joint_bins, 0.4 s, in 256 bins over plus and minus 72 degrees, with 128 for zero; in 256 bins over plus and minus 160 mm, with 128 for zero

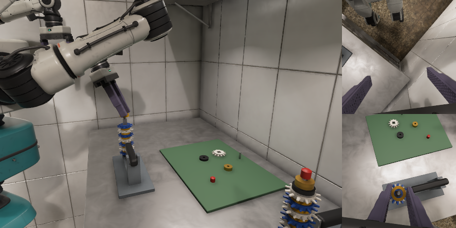R joints 123 41 -109 126 99 -100 -31, 375 -244 1058, 14 -40 -91, -94 -34 0, 33. L joints 126 26 -94 87 122 -103 64, 427 107 1200, 0 0 -100, 0 100 0, 128. Torso joints 388. Base. Camera -247 -697 1272, 88 38 -29, 39 -92 -1

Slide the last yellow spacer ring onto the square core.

126 127 124 129 125 132 130 56 128 128 128 128 128 128 128 255 129 128 128 128
